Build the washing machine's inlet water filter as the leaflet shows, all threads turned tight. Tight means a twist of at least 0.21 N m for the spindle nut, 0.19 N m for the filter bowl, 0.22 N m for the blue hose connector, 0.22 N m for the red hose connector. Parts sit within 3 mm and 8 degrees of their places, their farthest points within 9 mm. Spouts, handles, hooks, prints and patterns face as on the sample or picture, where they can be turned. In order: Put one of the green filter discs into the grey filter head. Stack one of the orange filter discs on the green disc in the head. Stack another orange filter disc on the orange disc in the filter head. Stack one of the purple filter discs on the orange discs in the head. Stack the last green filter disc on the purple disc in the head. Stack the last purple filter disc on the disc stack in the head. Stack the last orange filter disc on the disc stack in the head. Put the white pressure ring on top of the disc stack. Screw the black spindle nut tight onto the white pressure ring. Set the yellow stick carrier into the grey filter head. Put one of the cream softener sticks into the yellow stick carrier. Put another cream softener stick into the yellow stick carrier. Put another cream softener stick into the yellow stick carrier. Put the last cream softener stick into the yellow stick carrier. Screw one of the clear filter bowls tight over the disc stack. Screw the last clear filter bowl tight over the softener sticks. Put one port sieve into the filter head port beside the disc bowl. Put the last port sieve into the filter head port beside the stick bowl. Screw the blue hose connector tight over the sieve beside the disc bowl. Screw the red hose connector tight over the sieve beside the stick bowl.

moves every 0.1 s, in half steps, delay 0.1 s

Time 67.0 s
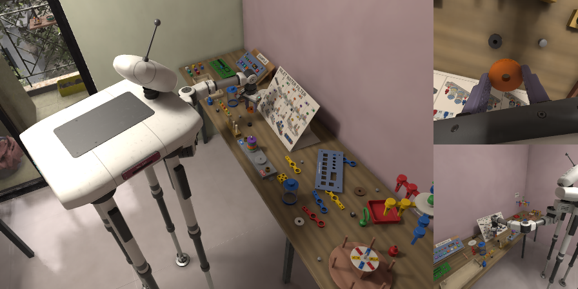C545 R519813624501600501425500567045e436752587

R493472386498524500500
R491472386498524500500e468494497
R491470386498524502500e478494499
R493472386498524502500
R493472386498524500500
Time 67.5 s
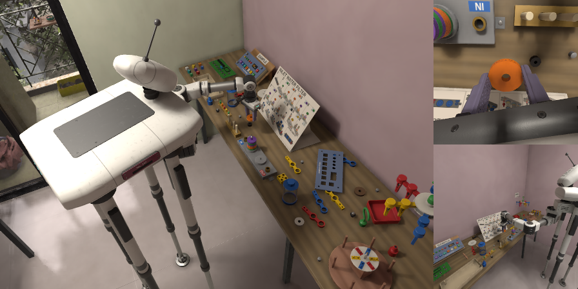C545 R516804594500600501442500581045e426749586

R493472388498524500500
R493476392498522500500
R493484402498520500500
R496510438498512500500
R499532478
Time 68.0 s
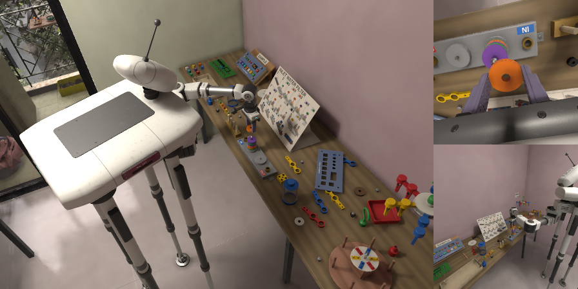C545 R514797565500600501460500592045e426745586

R500528498
R500510500500502500500
R500500500
hold
hold
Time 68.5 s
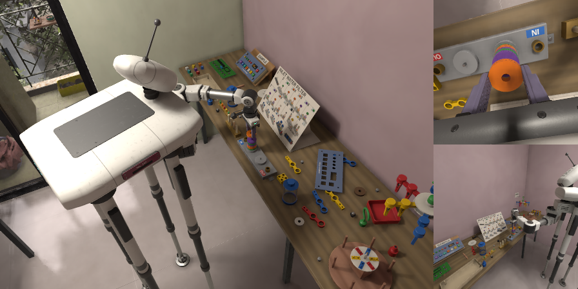C545 R514802562500600500463500593045e427747586

R502508502500498500500
R504518502
R502522500
R500522500
R500522500
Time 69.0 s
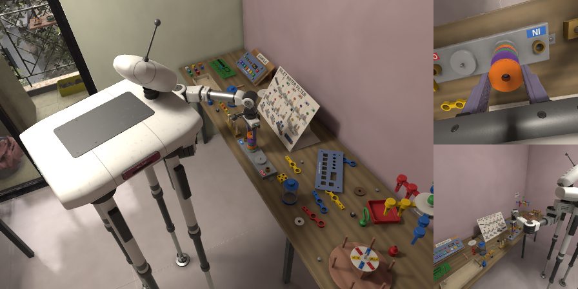C545 R514805562500600500462500592045e427749586

R500522500
R500524500
R502526500
hold
hold
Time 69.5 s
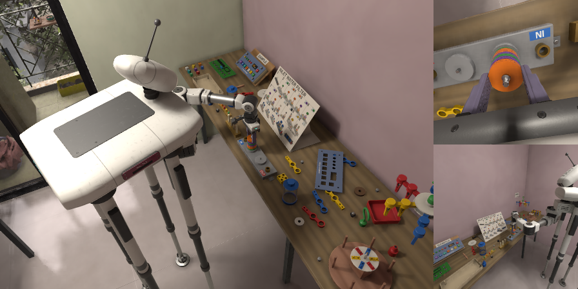C545 R514811562500600500462500592045e427752586

hold
R500502500
R500502500500500500519
hold
hold
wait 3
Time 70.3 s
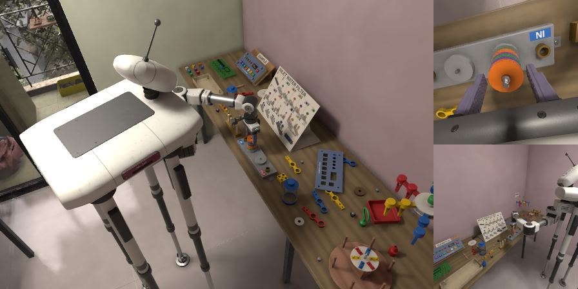C545 R514811562500600500462500592064e427752586

R500486500
R502462500
R506442488e512478502
R513428466
R526442433
